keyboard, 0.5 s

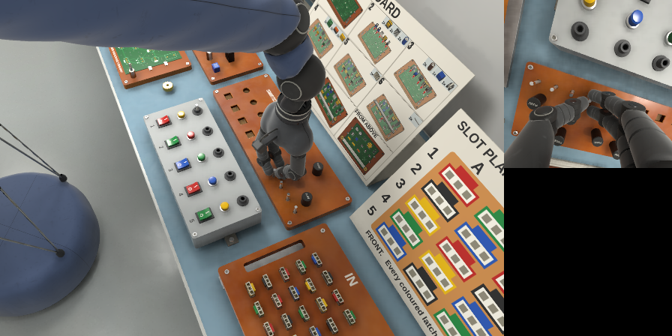R 59 737 498, -8 100 2, -63 -7 77, 0, tips 0 -10 177, 15 9 178, -15 9 177. Base. Camera 779, 1 83 56, 100 -1 0

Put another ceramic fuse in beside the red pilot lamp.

> a1 r22 w1 thumb 0 2 0 index 0 -3 -1 middle 0 -1 0
